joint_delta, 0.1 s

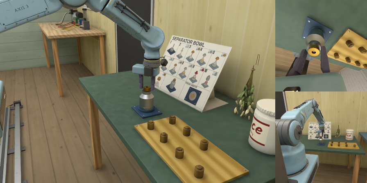R joints -3 64 -7 63 -8 62 118, 722 -11 104, 0 0 -100, 63 -77 0, 39. Torso joints 483. Base. Camera 287 -787 449, 40 83 -38, 90 -43 0

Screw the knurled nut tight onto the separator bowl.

R521506557481433509275500 B500500500
